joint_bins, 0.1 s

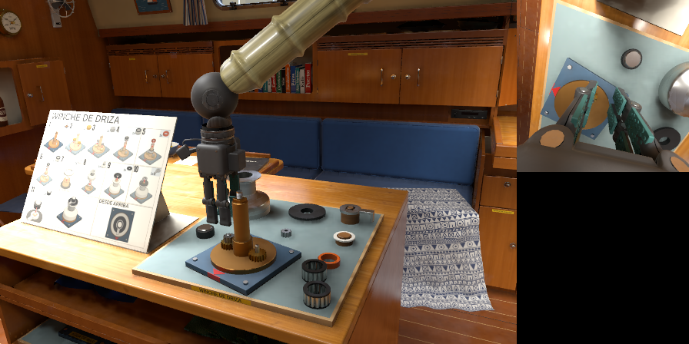R joints 120 9 27 76 -35 -54 25, 898 -108 96, 0 0 -100, 7 -100 0, 29. Torso joints 667. Base. Camera 446 522 435, 48 -82 -32, -87 -49 -5

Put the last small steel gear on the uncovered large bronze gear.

131 132 125 136 126 134 128 66 129 128 128 128
